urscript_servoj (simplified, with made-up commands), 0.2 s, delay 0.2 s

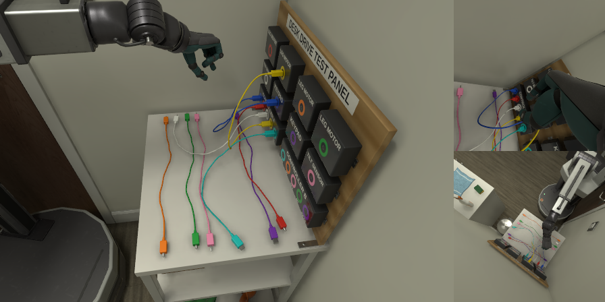R joints -22 89 94 33 -46 -61, 676 341 271, 31 11 -94, 40 89 23, 10, tips 15 27 122, 15 68 123, 6 36 87, -9 31 79, -18 32 70. Torso joints 710. Base. Camera 803 -301 644, -8 69 -72, 99 13 2
servoj([-0.3809, 1.5489, 0.094, 0.5806, -0.7982, -1.0678])
rq_move(228)
set_thumb([0.015, 0.027, 0.122])
set_index([0.015, 0.068, 0.123])
set_middle([0.006, 0.036, 0.087])
set_ring([-0.009, 0.031, 0.079])
set_little([-0.018, 0.032, 0.070])
set_torso([0.710])
set_base([0.000, 0.000, 0.0000])

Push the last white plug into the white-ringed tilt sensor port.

servoj([-0.4111, 1.4612, 0.064, 0.5968, -0.7078, -0.7858])
rq_move(229)
set_thumb([0.015, 0.028, 0.122])
set_ring([-0.009, 0.031, 0.078])
set_little([-0.018, 0.032, 0.071])
